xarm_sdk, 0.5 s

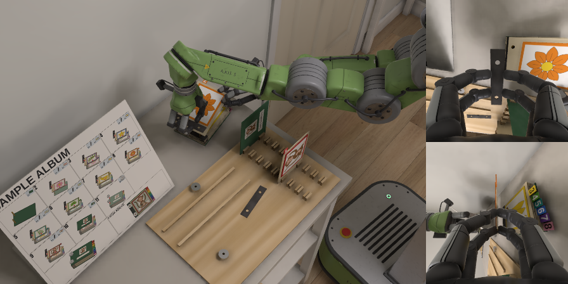R 550 408 92, 43 88 -21, 12 -29 -95, 0, tips 19 -5 145, 18 6 146, -18 6 145, -18 -5 145. L 520 563 110, -1 -1 -100, 34 -94 1, 16, tips 18 16 130, 18 -16 130, -18 -16 130, -18 16 130. Base. Camera -231 1064 1236, 47 -37 -80, -63 -78 -1
right.set_servo_cartesian([549.9, 408.2, 91.6, -102.6, -13.6, -23.3])
right.set_gripper_position(0)
right.move_thumb(18.6, -4.7, 145.2)
right.move_index(18.4, 6.1, 145.6)
right.move_middle(-18.4, 6.3, 145.3)
right.move_ring(-18.4, -4.6, 144.9)
left.set_servo_cartesian([520.2, 563.0, 109.9, 179.7, 0.4, 19.9])
left.set_gripper_position(110)
left.move_thumb(18.4, 16.2, 129.9)
left.move_index(18.4, -16.1, 130.2)
left.move_middle(-18.4, -16.1, 130.3)
left.move_ring(-18.4, 16.2, 130.1)
base.move(0.0, 0.0, 0.0)

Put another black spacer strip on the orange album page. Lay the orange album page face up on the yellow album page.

right.set_servo_cartesian([550.4, 409.2, 73.7, -102.6, -13.6, -23.3])
right.move_thumb(18.5, 24.9, 123.5)
right.move_index(18.4, -36.5, 110.4)
right.move_middle(-18.4, -35.6, 111.2)
right.move_ring(-18.4, 34.5, 113.9)
left.set_servo_cartesian([529.7, 556.4, 65.6, 179.5, -0.1, 19.9])
left.set_gripper_position(10)
left.move_thumb(18.4, 11.4, 127.1)
left.move_index(18.4, -9.1, 127.2)
left.move_middle(-18.4, -9.0, 127.0)
left.move_ring(-18.4, 8.5, 126.2)
base.move(0.1, 0.0, 0.0)
